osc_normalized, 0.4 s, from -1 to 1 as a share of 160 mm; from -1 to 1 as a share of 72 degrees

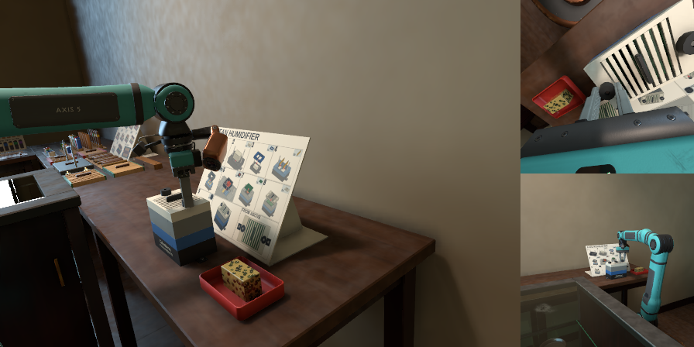R 490 -29 149, 0 0 -100, 26 97 0, 26. Camera 250 -765 407, 50 82 -27, 84 -54 -10

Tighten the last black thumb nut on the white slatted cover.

[0.000, -0.001, -0.001, -0.001, 0.000, -0.652, 1.00]
